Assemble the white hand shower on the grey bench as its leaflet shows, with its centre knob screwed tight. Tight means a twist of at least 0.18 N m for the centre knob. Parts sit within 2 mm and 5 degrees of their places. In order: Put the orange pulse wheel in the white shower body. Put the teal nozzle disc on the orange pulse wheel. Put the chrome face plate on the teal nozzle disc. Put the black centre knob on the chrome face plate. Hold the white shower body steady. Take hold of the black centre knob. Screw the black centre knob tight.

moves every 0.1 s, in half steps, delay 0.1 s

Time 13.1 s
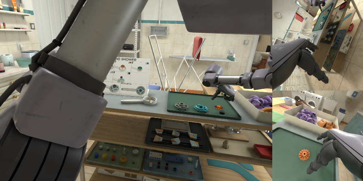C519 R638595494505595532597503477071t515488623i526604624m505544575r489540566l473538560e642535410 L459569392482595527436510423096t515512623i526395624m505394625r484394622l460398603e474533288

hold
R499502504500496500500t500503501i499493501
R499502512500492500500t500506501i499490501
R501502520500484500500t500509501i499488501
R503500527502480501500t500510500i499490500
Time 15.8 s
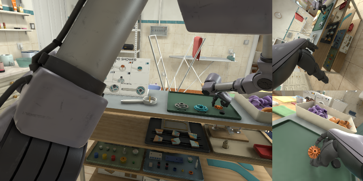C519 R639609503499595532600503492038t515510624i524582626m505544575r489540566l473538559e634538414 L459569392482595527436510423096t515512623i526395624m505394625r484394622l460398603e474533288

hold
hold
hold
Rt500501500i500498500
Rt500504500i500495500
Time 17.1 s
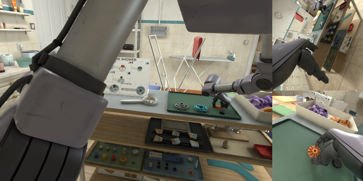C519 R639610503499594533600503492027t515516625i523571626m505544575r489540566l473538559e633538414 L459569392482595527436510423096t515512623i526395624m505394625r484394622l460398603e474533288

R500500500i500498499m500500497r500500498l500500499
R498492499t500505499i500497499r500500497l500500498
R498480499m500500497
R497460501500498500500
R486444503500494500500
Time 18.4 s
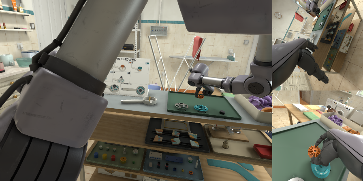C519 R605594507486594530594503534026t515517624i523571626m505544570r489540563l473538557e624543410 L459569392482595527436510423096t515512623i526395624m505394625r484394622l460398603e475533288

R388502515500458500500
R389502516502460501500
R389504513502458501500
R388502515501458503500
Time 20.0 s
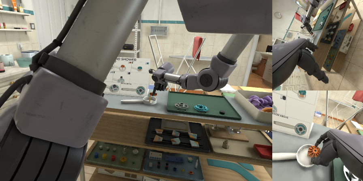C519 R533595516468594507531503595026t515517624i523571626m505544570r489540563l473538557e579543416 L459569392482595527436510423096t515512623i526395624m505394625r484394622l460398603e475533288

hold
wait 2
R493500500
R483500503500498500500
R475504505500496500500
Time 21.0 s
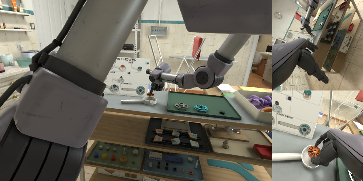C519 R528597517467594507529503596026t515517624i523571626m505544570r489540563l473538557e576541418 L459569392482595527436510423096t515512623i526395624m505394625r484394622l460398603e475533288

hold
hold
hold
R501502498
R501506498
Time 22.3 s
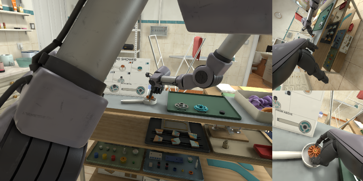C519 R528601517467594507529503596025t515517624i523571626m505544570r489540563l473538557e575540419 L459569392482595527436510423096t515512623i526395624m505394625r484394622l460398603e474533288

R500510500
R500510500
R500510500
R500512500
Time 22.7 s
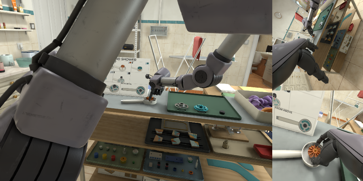C519 R528604517467594507529504596025t515517624i523571626m505544570r489540563l473538557e575540420 L459569392482595527436510423096t515512623i526395624m505394625r484394622l460398603e474533288

R500512500
R500512500
R500510500
R500510500
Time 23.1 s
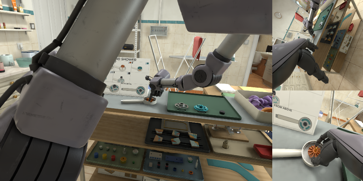C519 R528606517467594507529503596025t515517624i523571626m505544570r489540563l473538557e575540420 L459569392482595527436510423096t515512623i526395624m505394625r484394622l460398603e474533288

R500510500
R500508500
hold
hold
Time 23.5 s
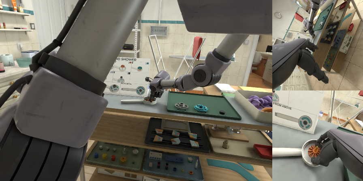C519 R528608517467594507529503596025t515517624i523571626m505544570r489540563l473538557e574539421 L459569392482595527436510423096t515512623i526395624m505394625r484394622l460398603e474533288

hold
Rr500500499
R500498500t500502500i500501500m500499502r500500501
Rt500500501i500504500m500499503r500500502l500500502
Rt500499500i500505500m500500503r500500503
Ri500505500
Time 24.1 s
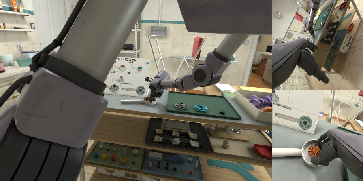C519 R528608517467594507529503596026t515517624i523574626m505543573r489540565l473538558e574539421 L459569392482595527436510423096t515512623i526395624m505394625r484394622l460398603e474533288

hold
Ri500501500
R500498500
R500494500
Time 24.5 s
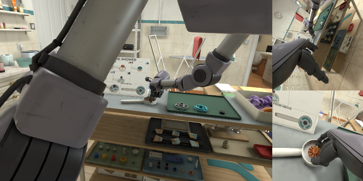C519 R528608517467594507529503596029t515516624i523577626m505544574r489540566l473538559e574539421 L459569392482595527436510423096t515512623i526395624m505394625r484394622l460398603e474533288

R500488500
R500472500
R500448500
R514438497501486496500
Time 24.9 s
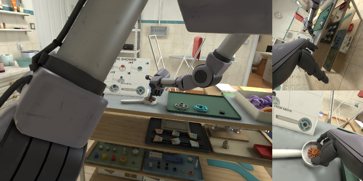C519 R528604517467594507529503596029t515516624i523577626m505544574r489540566l473538559e575540420 L459569392482595527436510423096t515512623i526395624m505394625r484394622l460398603e474533288

R539448493500464490500
R563468485501444484500
R570482483503434482500i500499500
R572492480505428482500
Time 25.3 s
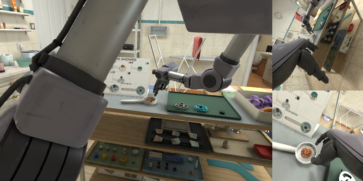C519 R537594515474597500502501600029t515516624i523577626m505544574r489540566l473538559e583543417 L459569392482595527436510423096t515512623i526395624m505394625r484394622l460398603e474533288

R573496482507428483500
R577498480509428484500
R574498481510430485500
R574502478512432486500
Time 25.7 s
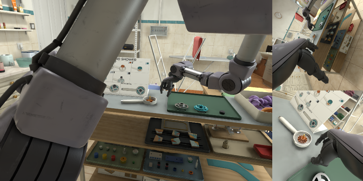C519 R552593510488599496454498589029t515516624i523576626m505544574r489540566l473538559e603544418 L460569392482595527436510423096t515512623i526395624m505394625r484394622l460398603e474533288

R576502477514430487500
R578502479514430490500
R577502480515430493500
R578502479515430496500
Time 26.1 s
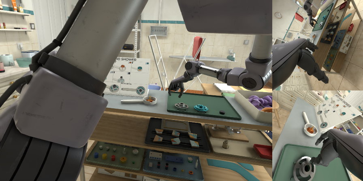C519 R568594506497600503417496556029t515516624i523576626m505544574r489540566l473538559e624540420 L459569392482595527436510423096t515512623i526395624m505394625r484394622l460398603e474533288

R579504477517430497500
R581504478517430500500
R581504481518430503500
R580504482517432504500
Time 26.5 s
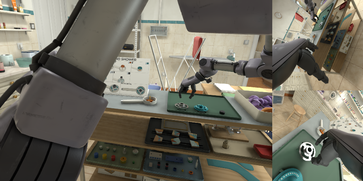C519 R583594501495599514401494508029t515516624i523576626m505544574r489540566l473538559e643529424 L459569392482595527436510423096t515512623i526395624m505394625r484394622l460398603e474533288

R581504481515432506500
R579502481514432507500
R573502485513438509500
R561502489509450508500
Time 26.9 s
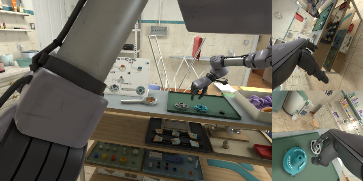C519 R598595498482596521409492460029t515516624i523576626m505544574r489540566l473538559e652518430 L459569392482595527436510423096t515512623i526395624m505394625r484394622l460398603e474533288

R542502492505466506500
R525502495503480502500
R511502498500492500500
hold
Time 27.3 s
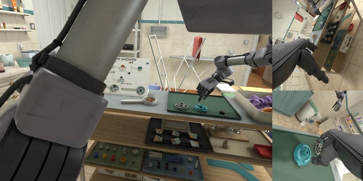C519 R606595496474594520420491441029t515516624i523576626m505544574r489540566l473538559e652515433 L459569392482595527436510423096t515512623i526395624m505394625r484394622l460398603e474533288

hold
Rt501501500i500498500
Rt500504501i499495500
hold
Rt500504500i500495500
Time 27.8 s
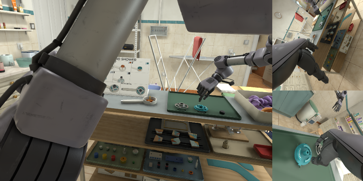C519 R606595496474595520420490441026t515517624i523574626m505544574r489540566l473538559e652515434 L459569392482595527436510423096t515512623i526395624m505394625r484394622l460398603e474533288

Rt500505500i499496500
Rt500502500i500498500
Rt500503499i500497499m500500499r500500499l500500499
Rt500502500i500499500m500500501r500500501l500500501
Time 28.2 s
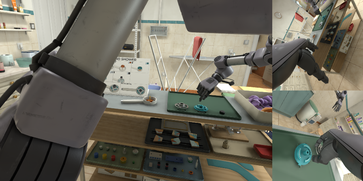C519 R606595496474595520420490441017t515524624i522567625m505544573r489540566l473538559e652515434 L459569392482595527436510423096t515512623i526395624m505394625r484394622l460398603e474533288

Rt500503500i500497500m500499500r500500499l500500499
Rt500502500i500498500m500500498r500500498
Rt500501500i500499500m500501500r500499500l500500501
Ri500502500m500500501r500500501l500500501
hold
R500500500500498500500
R500502500500492500500
R503506499500484500500
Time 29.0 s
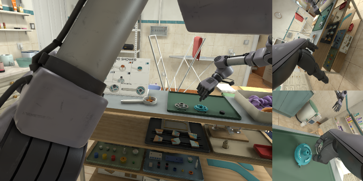C519 R606595496474595519420490440015t515525624i522568625m505543574r489540566l473538559e652515434 L459569392482595527436510423096t515512623i526395624m505394625r484394622l460398603e474533288

R503520499500470500500
R503532499500460500500
R498540499500470500500
R499542497499486497500
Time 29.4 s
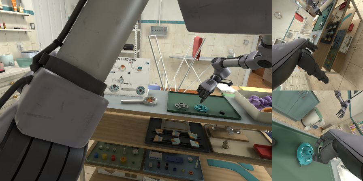C519 R606599496470594515433490426015t515525624i522568625m505543574r489540566l473538559e643520437 L460569392482595527436510423096t515512623i526395624m505394625r484394622l460398603e475533288

R501534498499496497500
R500522500
hold
hold
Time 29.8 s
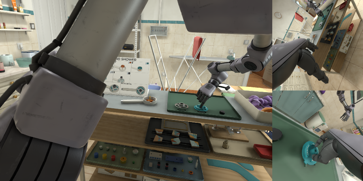C519 R606605495470594512438490422015t515525624i522568625m505543574r489540566l473538559e634524440 L459569392482595527436510423096t515512623i526395624m505394625r484394622l460398603e475533288

hold
R500500500
Rt500502500i500499500
Rt500505500i500496500
Rt500505500
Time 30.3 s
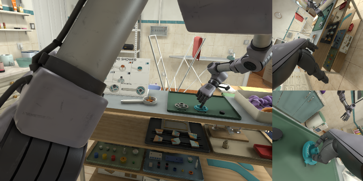C519 R606606495470595512438491422014t515527624i522567625m505543574r489540566l473538559e634524440 L459569392482595527436510423096t515512623i526395624m505394625r484394622l460398603e474533288

Rt500505500i500496500
Rt500504500i500496500
Rt500504500i500495500
Rt500502499i500498499
Rt501506498i500494498m500500498r500500498l500500498
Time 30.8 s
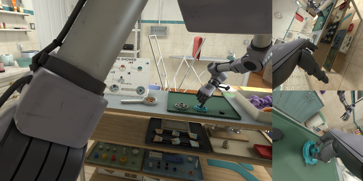C519 R606606495470595512438491422006t515531625i522562626m505543574r489540566l473538559e634524440 L459569392482595527436510423096t515512623i526395624m505394625r484394622l460398603e474533288

Rt501507498m500500497r500500497
R500492500t501507498i500493498m500500497r500500497l500500497
R499482502m500500497r500500497
R494464501500506500500m500500497r500500497l500500498
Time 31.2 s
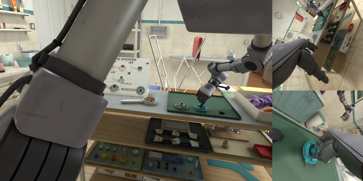C519 R606605495470595512438491422005t515532624i522562625m505543571r489540563l473538557e635524440 L459569392482595527436510423096t515512623i526395624m505394625r484394622l460398603e474533288

R483452500500516500500m500500497r500500497l500500498
R460450499500536500500
R435458496500556500500m500500497r500501498l500501498
R419470495499566502500
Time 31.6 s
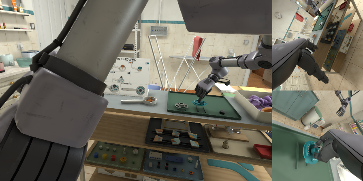C519 R601596496474595518425492434005t515533624i522562625m505543568r489540559l473538554e645520436 L460569392482595527436510423096t515512623i526395624m505394625r484394622l460398603e474533288

R419482495501568503500
R417490496501570503500m500501498r500501499l500501499
R417494496501568503500
R415496497503568502500
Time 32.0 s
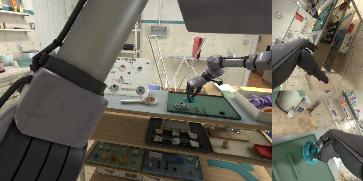C519 R585592495485595527403492476005t515533624i522562625m505544565r488542558l473539553e653520426 L460569392482595527436510423096t515512623i526395624m505394625r484394622l460398603e474533288

R415498500503568502500
R414500501503570502500
R416500503503570499500
R423500503503566499500
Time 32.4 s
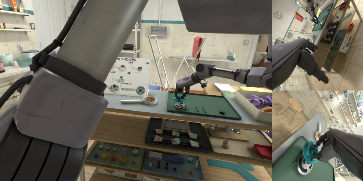C519 R569592495498595531403491523006t515533624i522562625m505544564r488542558l472539553e639536411 L459569392482595527436510423096t515512623i526395624m505394625r484394622l460398603e475533288

R431500501503558499500
R448502501503542499500
R466500501501528498500
R486500500501514498500
